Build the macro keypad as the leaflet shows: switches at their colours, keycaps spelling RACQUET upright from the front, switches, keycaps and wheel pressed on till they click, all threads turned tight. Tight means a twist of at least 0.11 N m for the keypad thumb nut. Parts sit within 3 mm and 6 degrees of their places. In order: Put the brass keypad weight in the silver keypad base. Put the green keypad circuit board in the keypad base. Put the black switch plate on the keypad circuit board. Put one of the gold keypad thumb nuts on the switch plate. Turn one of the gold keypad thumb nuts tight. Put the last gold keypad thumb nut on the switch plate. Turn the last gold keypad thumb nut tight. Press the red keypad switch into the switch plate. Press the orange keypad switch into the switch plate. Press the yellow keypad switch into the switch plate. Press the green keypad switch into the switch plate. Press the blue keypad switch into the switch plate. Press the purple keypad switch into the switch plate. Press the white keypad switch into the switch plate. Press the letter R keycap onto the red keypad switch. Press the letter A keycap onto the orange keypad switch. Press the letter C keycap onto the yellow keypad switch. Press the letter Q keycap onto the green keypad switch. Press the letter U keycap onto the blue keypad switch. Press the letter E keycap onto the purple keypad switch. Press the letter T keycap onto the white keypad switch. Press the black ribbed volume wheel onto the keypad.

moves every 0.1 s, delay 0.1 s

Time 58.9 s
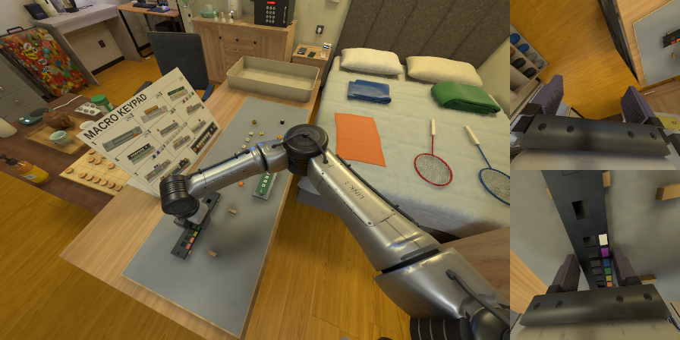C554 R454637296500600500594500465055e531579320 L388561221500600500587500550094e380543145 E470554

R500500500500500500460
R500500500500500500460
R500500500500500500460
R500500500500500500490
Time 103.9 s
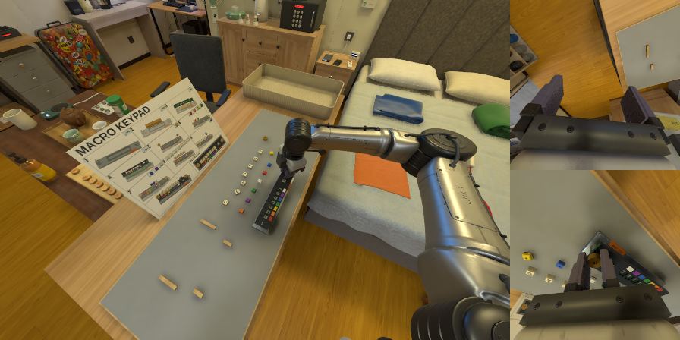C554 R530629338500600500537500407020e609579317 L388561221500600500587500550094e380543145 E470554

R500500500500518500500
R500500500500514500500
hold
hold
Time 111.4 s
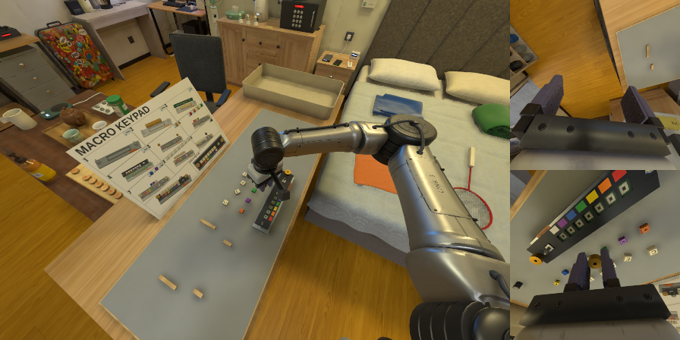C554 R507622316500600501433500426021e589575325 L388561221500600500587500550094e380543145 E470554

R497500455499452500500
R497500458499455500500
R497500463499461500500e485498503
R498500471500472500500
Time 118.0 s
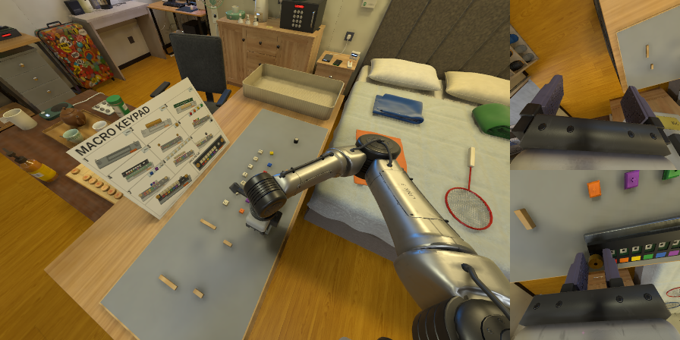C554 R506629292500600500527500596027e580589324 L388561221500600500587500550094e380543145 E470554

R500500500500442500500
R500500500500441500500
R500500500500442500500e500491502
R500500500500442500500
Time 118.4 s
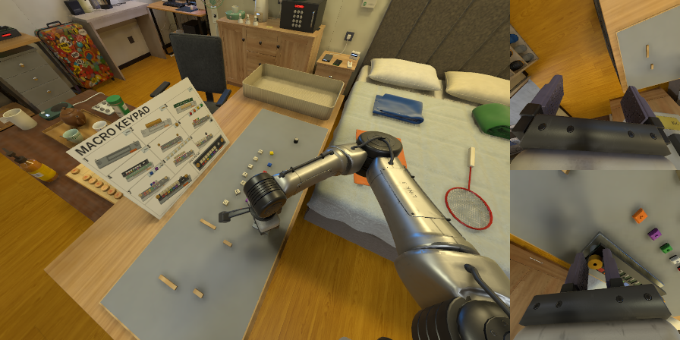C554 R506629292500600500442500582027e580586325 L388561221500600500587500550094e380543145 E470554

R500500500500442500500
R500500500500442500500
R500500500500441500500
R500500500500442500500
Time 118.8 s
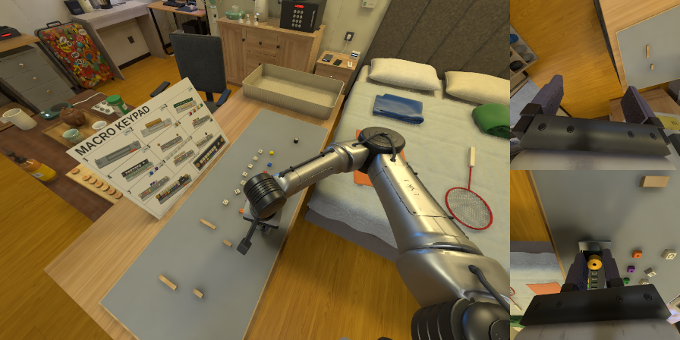C554 R506629292500600500400500507027e580584325 L388561221500600500587500550094e380543145 E470554

R500500500500442500500
R500500500500442500500e500493501
R500500500500442500500
R500499500500441500500
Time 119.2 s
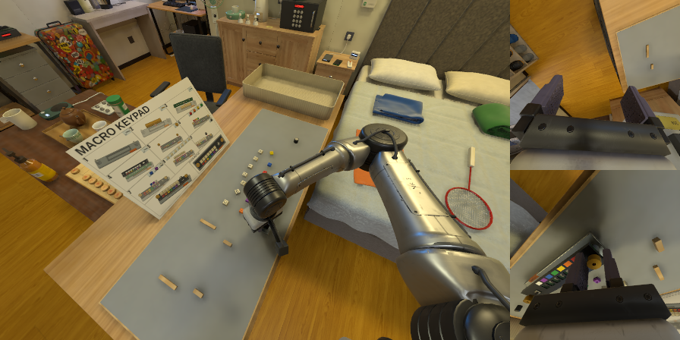C554 R506629292500600501432500427027e580581326 L388561221500600500587500550094e380543145 E470554

R500500500500442500500
R500500500500442500500
R500500500500455500500e501494501
R500500500499478500500
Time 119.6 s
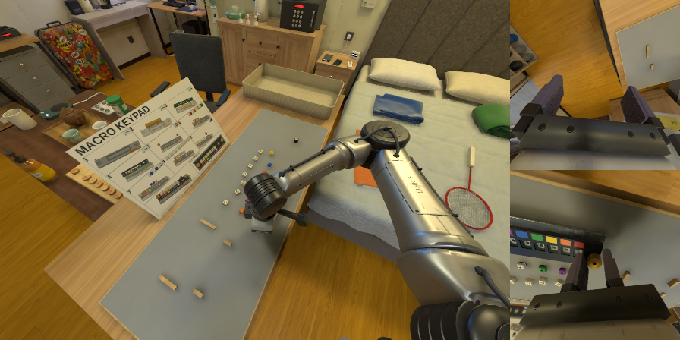C554 R506629292500600501505501400027e580579326 L388561221500600500587500550094e380543145 E470554

R500500500499494500492
hold
hold
hold
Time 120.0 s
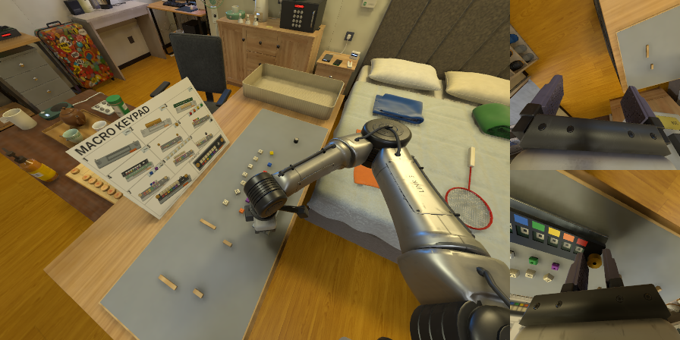C554 R506629292500600500511500401021e580579326 L388561221500600500587500550094e380543145 E470554

R500500500500500500492
hold
R500500500500501500492
hold
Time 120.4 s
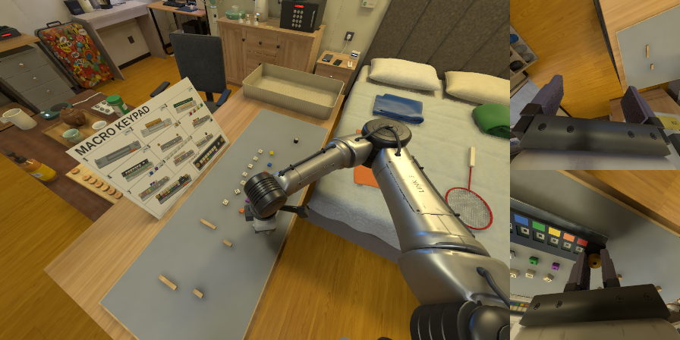C554 R506629292500600500510500401020e580579326 L388561221500600500587500550094e380543145 E470554

hold
hold
R500500500500524500500
R500500500500549500500
R500500500500558500500
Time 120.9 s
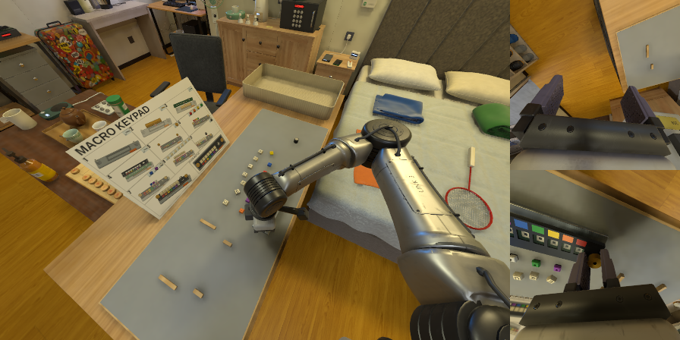C554 R506629292500600500485500401020e580580326 L388561221500600500587500550094e380543145 E470554

R500500499500558500500
R500500499500558500500e500501500
R500500499500558500500
R500500499500558500500
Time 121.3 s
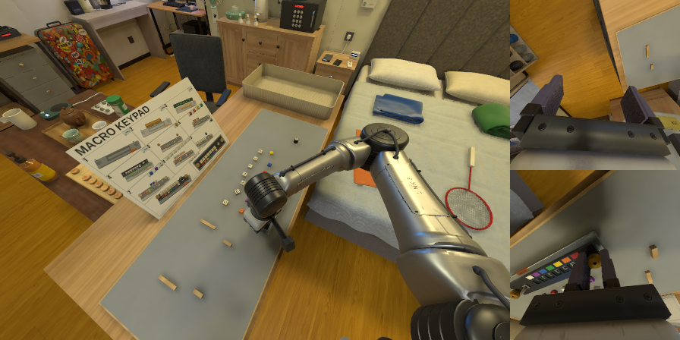C554 R506629292500600500414500449020e580582325 L388561221500600500587500550094e380543145 E470554

R500500499500558500500
R499500499500558500500
R499500499500559500500
R499500499500559500500
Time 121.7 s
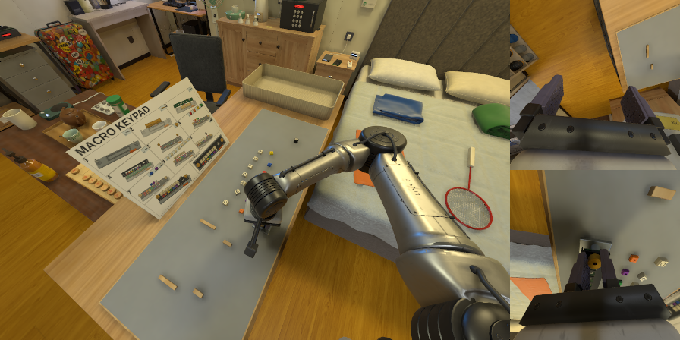C554 R506629292500600501406500535020e580585325 L388561221500600500587500550094e380543145 E470554

R499500499500558500500
R499500499500558500500e500503500
R499500499500558501500
R499500499500558501500
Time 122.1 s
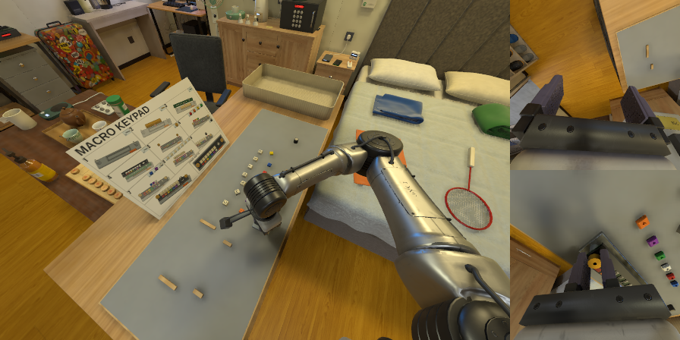C554 R506629292501600500468500595020e580587325 L388561221500600500587500550094e380543145 E470554

R499500500500559500500
R499500500500558500500
R499500500500558501500
R499500500500558501500e499505498
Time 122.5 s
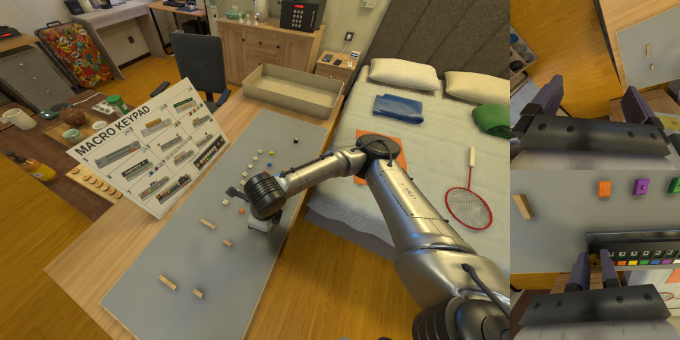C554 R506629292501600500553500585020e580591324 L388561221500600500587500550094e380543145 E470554

R499500500500558500500
R499500500500558500500
R499500500500558500500
R499500500500558500500
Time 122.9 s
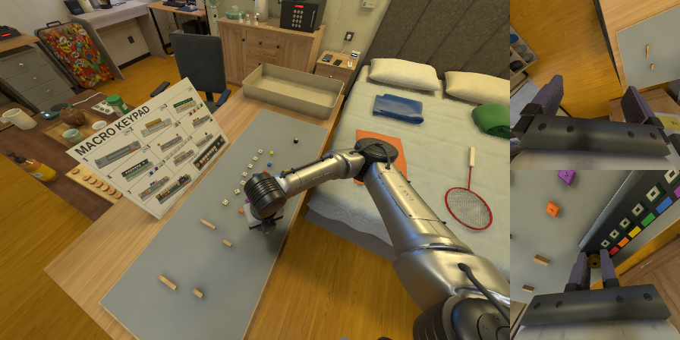C554 R506629292500600500599500512020e580594323 L388561221500600500587500550094e380543145 E470554

R499500500500554500500e500505499
R499500500500534500500
R499500500500512500500
hold
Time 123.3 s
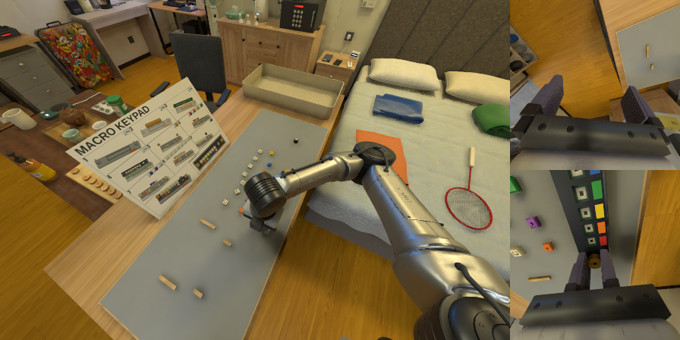C554 R506629292500600500587500451020e580595323 L388561221500600500587500550094e380543145 E470554

hold
R499500500500500500510
R499500500500500500507
hold
hold
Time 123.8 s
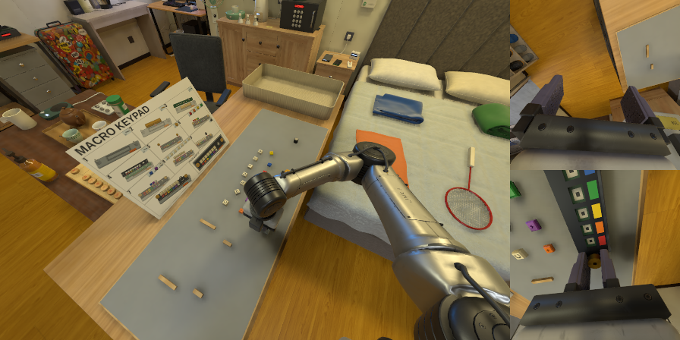C554 R506629292500600499587499451028e580595323 L388561221500600500587500550094e380543145 E470554

R500500500500487500500
R501500500500463500500
R501500500500447501500
R500499500500442501500
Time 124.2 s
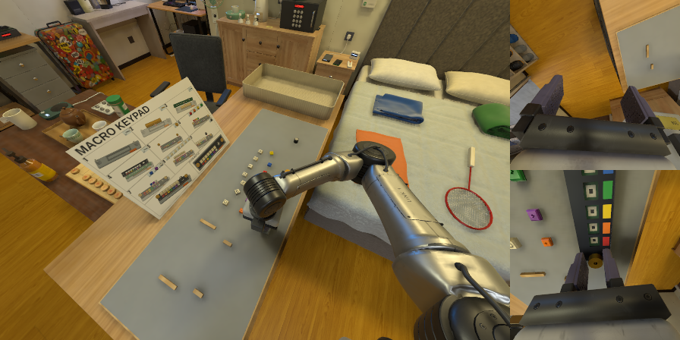C554 R506629292500600500599500485027e581594323 L388561221500600500587500550094e380543145 E470554

R500500500500442500500
R500500500500442499500e499489503
R500500500500442500500
R500500500500442500500
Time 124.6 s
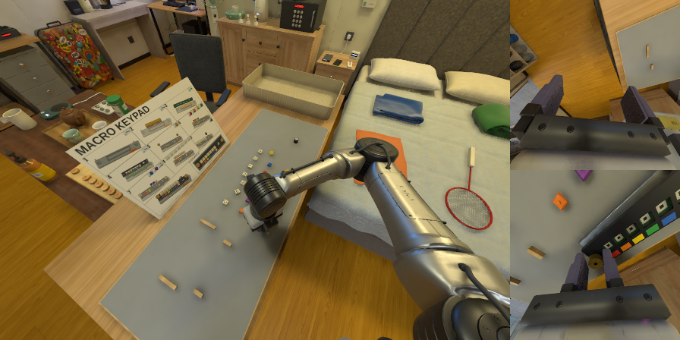C554 R506629292500600500574500568027e580590324 L388561221500600500587500550094e380543145 E470554

R500500500500442500500
R500500500500441500500
R500500500500441500500
R500500500500442500500
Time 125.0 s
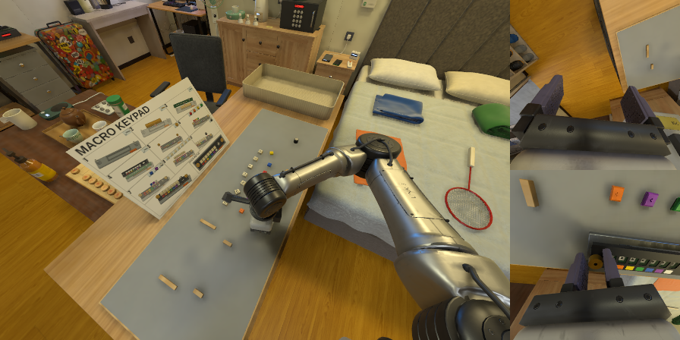C554 R506629292500600500494500600027e580588325 L388561221500600500587500550094e380543145 E470554

R500499500500442500500
R500500500500442500500e500491502
R500500500500442500500
R500499501500442500500
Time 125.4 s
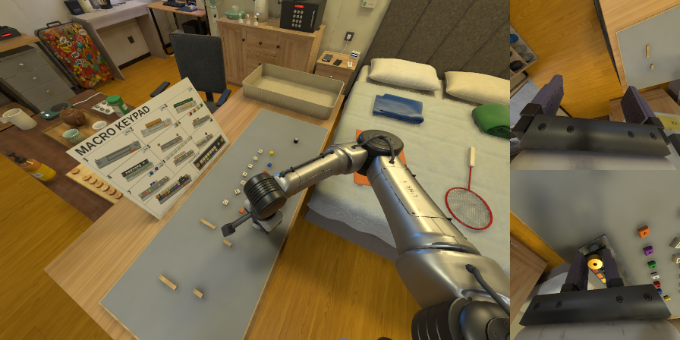C554 R506629292500600500419500558027e580585325 L388561221500600500587500550094e380543145 E470554

R500500500500442500500
R500500500500442500500
R500500500500442500500
R500500500500442500500e500492501
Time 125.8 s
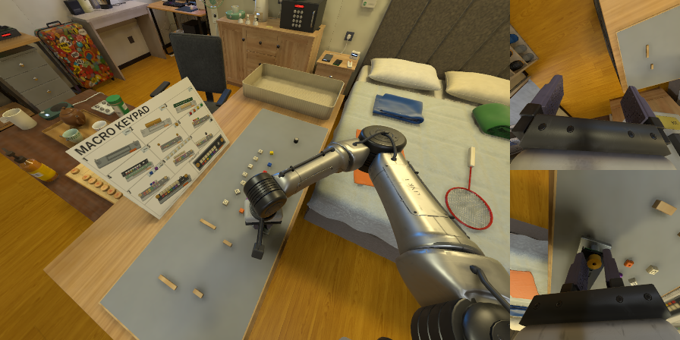C554 R506629292500600500403500474027e580583326 L388561221500600500587500550094e380543145 E470554

R500500500500442500500
R500500500500441500500
R500500500500441500500
R500499500500442500500
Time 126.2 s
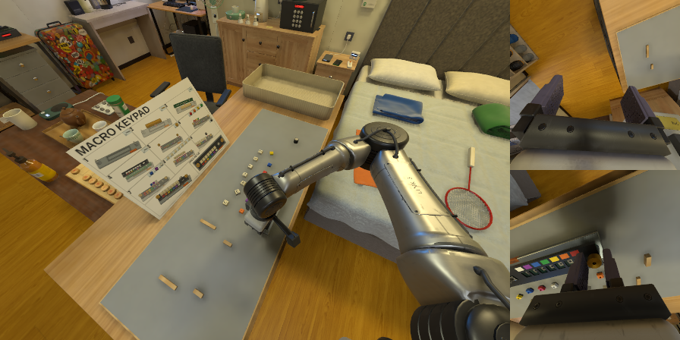C554 R506629292500600500460500408027e580580326 L388561221500600500587500550094e380543145 E470554

R500500500500455500500
R500500500500479500500
R500500500499495500492
hold
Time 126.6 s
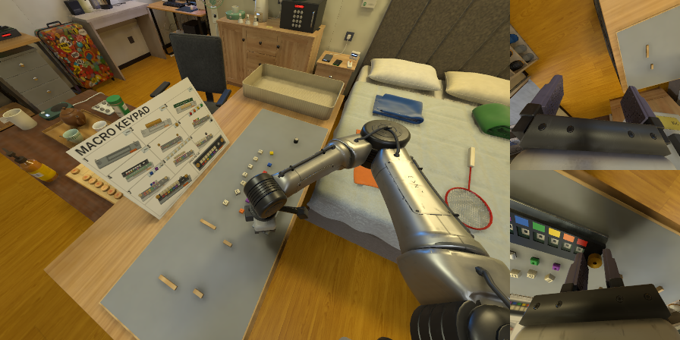C554 R506629292500600500511500401027e580580326 L388561221500600500587500550094e380543145 E470554

hold
R500500500500501500492
hold
R500500500500500500492
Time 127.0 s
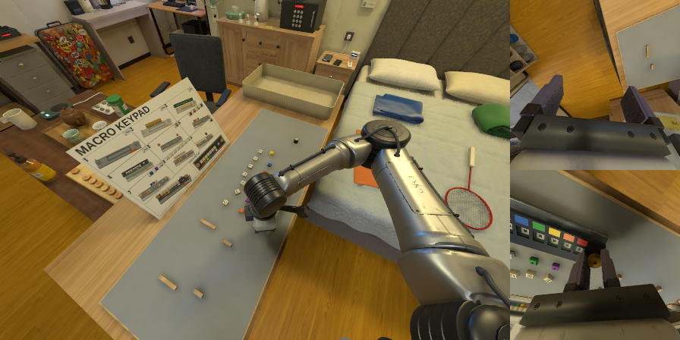C554 R506629292500600500510500401020e580580326 L388561221500600500587500550094e380543145 E470554

hold
hold
R500500500501525500500
R500500500501549500500e499501500
R500500500500557500500
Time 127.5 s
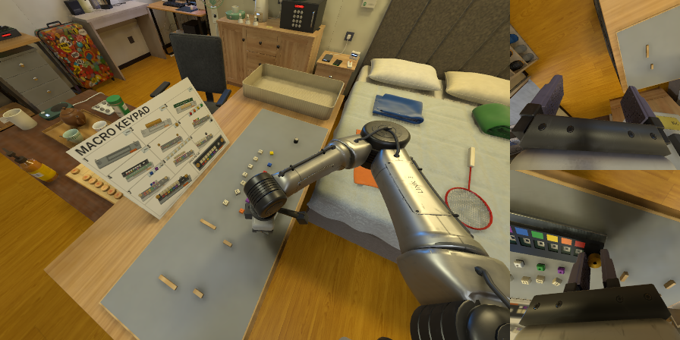C554 R506629292500600500474500403020e580580326 L388561221500600500587500550094e380543145 E470554

R500500499500558500500
R500500499500559500500
R500500499500558500500
R500500499500558500500
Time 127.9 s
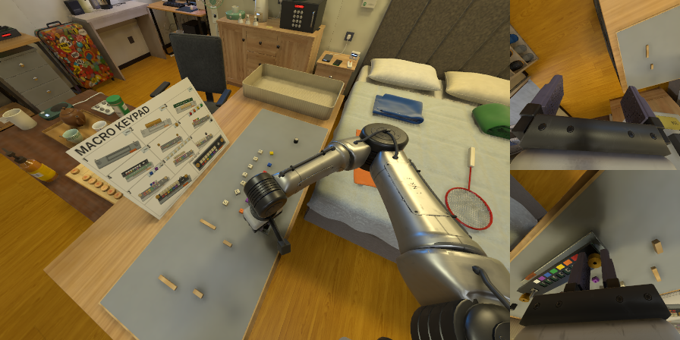C554 R506629292500600500409500459020e580583325 L388561221500600500587500550094e380543145 E470554

R499500499500558500500e500504500
R499500499500558500500
R499500499500558500500
R499500499500558500500
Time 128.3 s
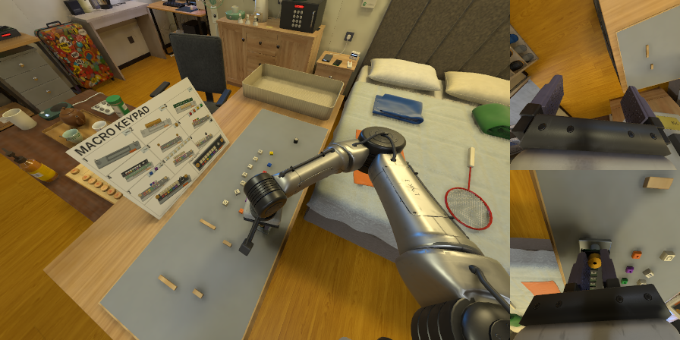C554 R506629292501600500411500545020e580585325 L388561221500600500587500550094e380543145 E470554

R499501499500558501500
R499501499500559501500e500504499
R499501499500559500500
R499501500500558500500
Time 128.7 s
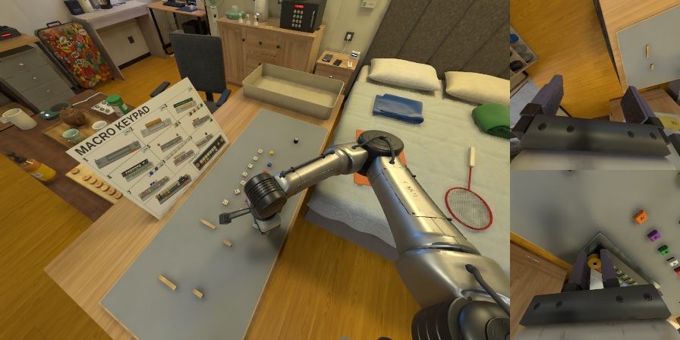C554 R506629292501600500479500598020e580587325 L388561221500600500587500550094e380543145 E470554

R499501500500558500500
R499501500500558500500
R499501500500559500500
R499501500500559500500
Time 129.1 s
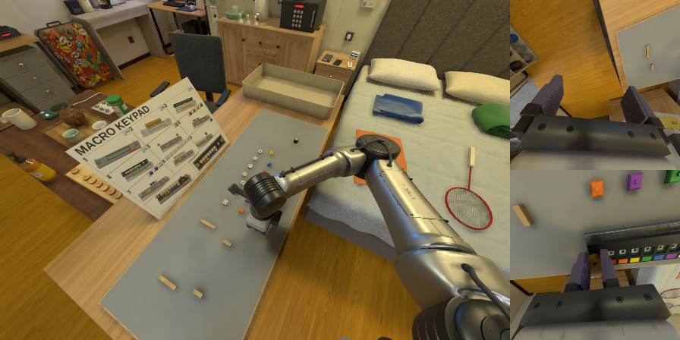C554 R506629292501600500563500578020e580591324 L388561221500600500587500550094e380543145 E470554

R499501500500558500500e501505499
R499501500500558500500
R499501500500558500500
R499501500500558500500
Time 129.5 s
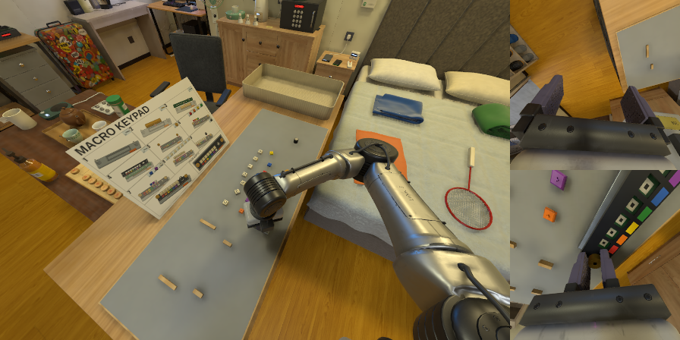C554 R506629292500600499600500501020e580594323 L388561221500600500587500550094e380543145 E470554

R499501500501554500500
R499501500501534500500
R499501500500512501500
hold
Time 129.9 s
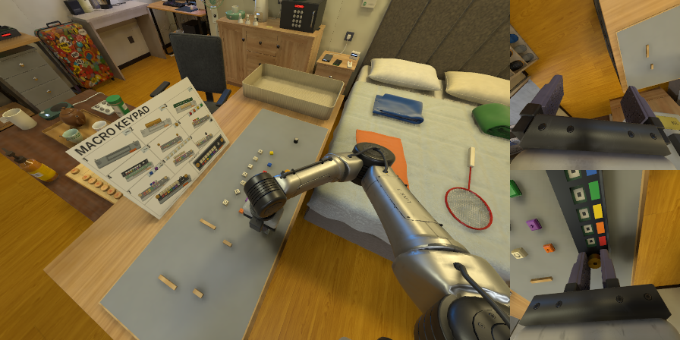C554 R506629292500600500587500451020e580596323 L388561221500600500587500550094e380543145 E470554

hold
R499501500500499500510
R499501500500499500507
hold
hold
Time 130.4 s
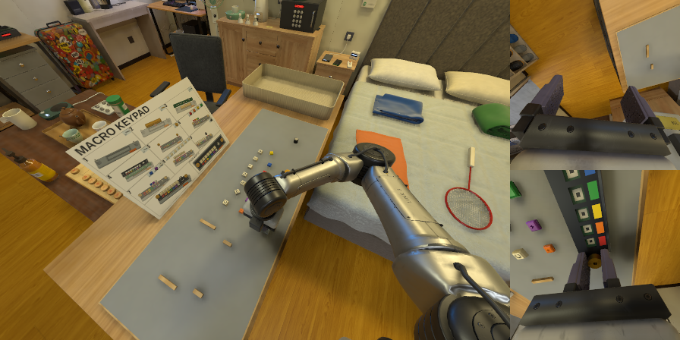C554 R506629292500600500587500451030e580596323 L388561221500600500587500550094e380543145 E470554

R500500500500500500500
hold
R500499500500487500500
R500499500500463500500e500492502
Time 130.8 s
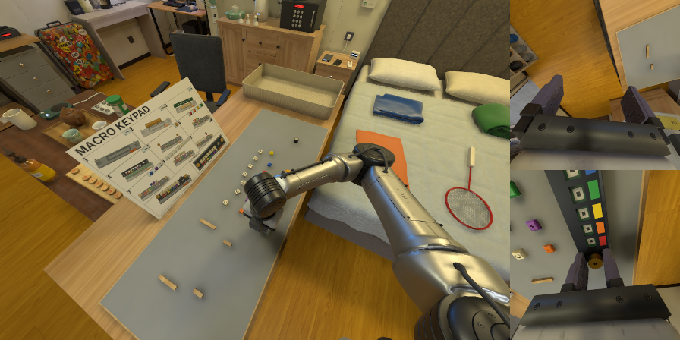C554 R506629292500600499591500458027e580596323 L388561221500600500587500550094e380543145 E470554

R500499500500447500500
R500499500500443500500
R500500500500443500500
R500500500500442500500
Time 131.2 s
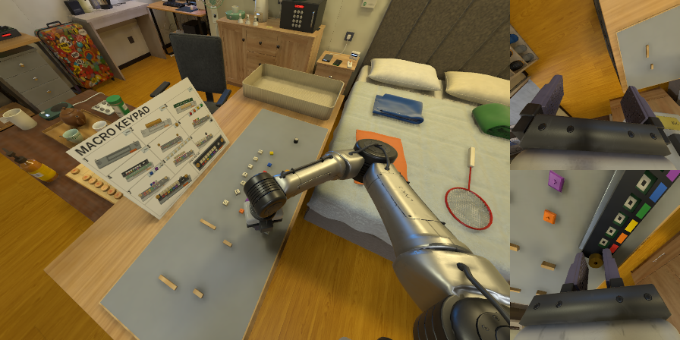C554 R506629292500600500592500539027e580593324 L388561221500600500587500550094e380543145 E470554

R500500500500442500500
R500500500500443500500e499490502
R500500500500442500500
R500500500500442500500
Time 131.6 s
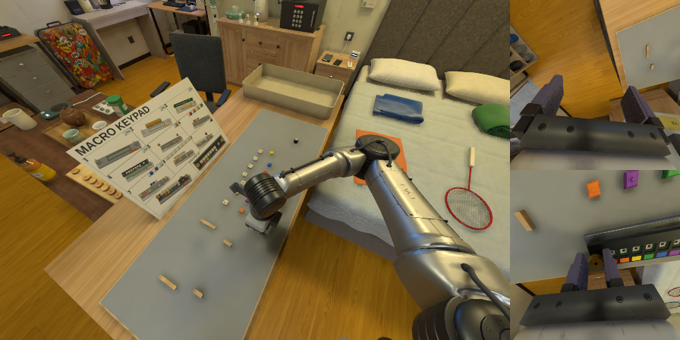C554 R506629292500600500528500596027e580589324 L388561221500600500587500550094e380543145 E470554

R500500500500442500500
R500500500500442500500
R500500500500442500500
R500500500500442500500
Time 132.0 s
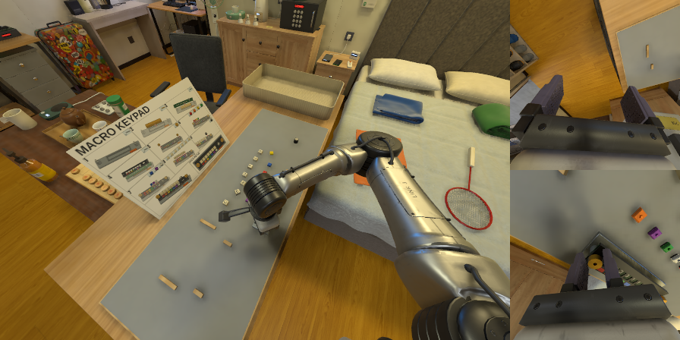C554 R506629292500600500444500583027e580587325 L388561221500600500587500550094e380543145 E470554

R500500500500443500500e501491502
R500499500500442500500
R500499500500442500500
R500500500500442500500
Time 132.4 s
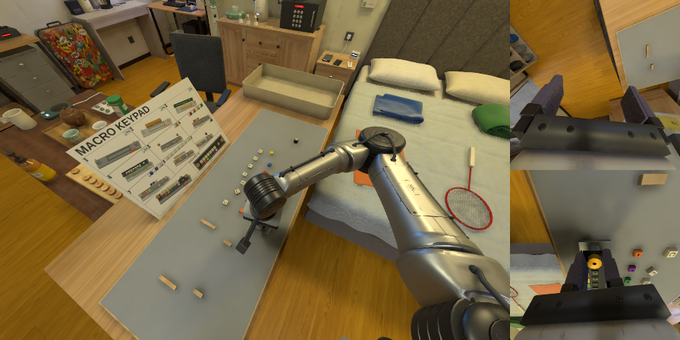C554 R506629292500600500400500509027e580584325 L388561221500600500587500550094e380543145 E470554

R500500500500442500500
R500500500500442500500
R500500500500456500500
R500500500500479500500
